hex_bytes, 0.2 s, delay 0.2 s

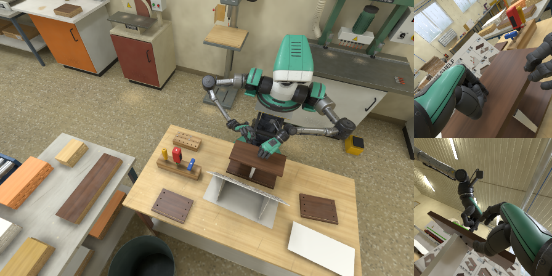R 300 1019 760, 32 15 -93, 18 -98 -10, 46, tips 15 16 124, 24 77 125, 6 77 125, -10 40 66, -22 39 59. L 333 1014 645, -26 95 -16, 79 30 53, 0, tips 21 -44 80, 17 -48 124, 6 -43 74, -10 -41 66, -22 -39 60. Base. Camera 1209, 2 80 60, 100 -3 0

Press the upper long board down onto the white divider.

80080080080080080084F80080080080080080080080080080080080080080080080180A851800800800FFF800800800800800800800800800800800800800800800800800800
